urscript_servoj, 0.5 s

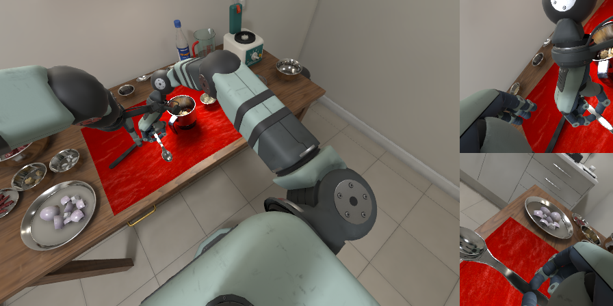R joints 108 0 0 53 -61 -44 -30, 546 -45 129, -24 3 -97, 12 99 0, 1, tips 14 27 91, 16 45 91, 5 38 53, -9 37 47. L joints 137 5 62 103 62 -4 7, 504 0 260, 0 0 -100, -100 0 0, 81, tips 13 10 103, 18 -89 104, 3 -89 105, -11 -90 102. Torso joints 685. Camera 110 -41 642, 40 -30 -86, -60 -80 0
servoj([1.8907, -0.0075, -0.0076, 0.9330, -1.0718, -0.7685, -0.5188]) # right
rq_move(251) # right
set_thumb([0.014, 0.027, 0.091]) # right
set_index([0.016, 0.045, 0.091]) # right
set_middle([0.005, 0.038, 0.053]) # right
set_ring([-0.009, 0.037, 0.047]) # right
servoj([2.3971, 0.0790, 1.0833, 1.7905, 1.0737, -0.0750, 0.1147]) # left
rq_move(0) # left
set_thumb([0.013, 0.010, 0.103]) # left
set_index([0.018, -0.089, 0.104]) # left
set_middle([0.003, -0.089, 0.105]) # left
set_ring([-0.011, -0.090, 0.102]) # left
set_torso([0.685])

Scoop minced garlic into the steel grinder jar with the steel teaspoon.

servoj([2.1360, 0.0602, 0.0141, 1.0195, -1.0853, -0.8506, -0.3601]) # right
rq_move(255) # right
set_thumb([0.015, 0.033, 0.088]) # right
set_index([0.017, 0.041, 0.089]) # right
set_middle([0.005, 0.038, 0.054]) # right
servoj([2.3967, 0.0789, 1.0828, 1.7895, 1.0734, -0.0752, 0.1140]) # left
